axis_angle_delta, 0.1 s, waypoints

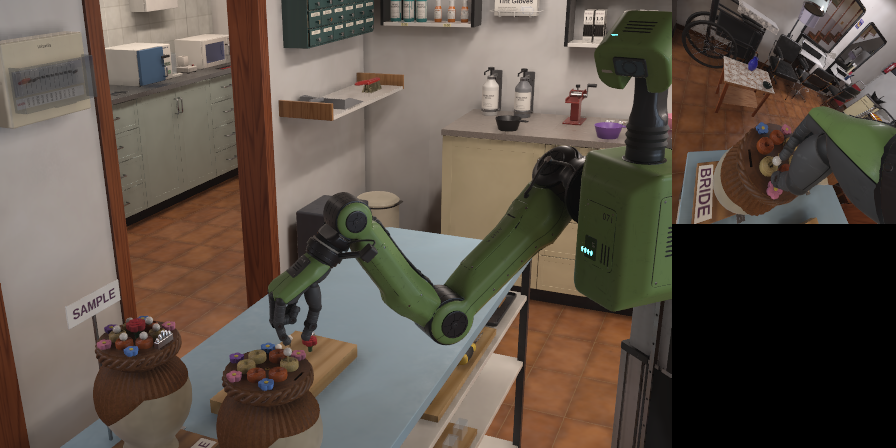R 616 -151 1107, 1 -4 -100, 100 7 1, 9, tips 15 30 124, 15 64 125, 7 44 74, -10 40 66. Base. Camera 979 1012 1734, -33 -88 -33, -93 36 -3

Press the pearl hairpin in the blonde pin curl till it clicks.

position: 0.0 0.0 -0.2; rotation: 0.79 0.16 0.59 0.1; gripper: 0.9; thumb: 0.0 0.0 0.0; index: 0.0 0.1 0.0; middle: 0.0 0.0 0.0; ring: 0.0 0.0 0.0
base: 0.0 0.0 0.0
